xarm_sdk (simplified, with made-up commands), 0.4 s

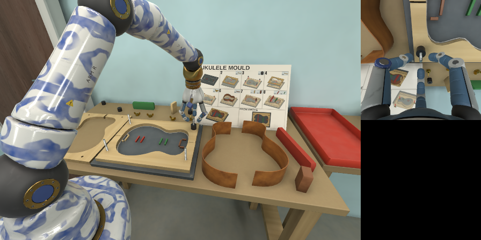R 566 -210 91, 11 1 -99, 49 87 6, 38, tips 0 -27 146, 24 13 146, -22 13 146. Base. Camera -77 -302 463, 84 20 -51, 21 -98 -4
arm.set_servo_cartesian([565.9, -209.8, 91.1, 176.5, 5.4, 150.1])
arm.set_gripper_position(225)
arm.move_thumb(0.0, -27.5, 146.1)
arm.move_index(23.9, 13.5, 146.4)
arm.move_middle(-22.1, 12.8, 146.4)
base.move(0.0, 0.0, 0.0)

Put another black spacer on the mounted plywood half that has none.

arm.set_servo_cartesian([565.9, -209.7, 102.9, 176.3, 4.9, 150.1])
arm.set_gripper_position(244)
arm.move_thumb(0.0, -28.4, 146.0)
arm.move_index(24.7, 14.0, 146.4)
arm.move_middle(-24.3, 13.7, 146.5)
base.move(0.0, -0.1, 0.0)
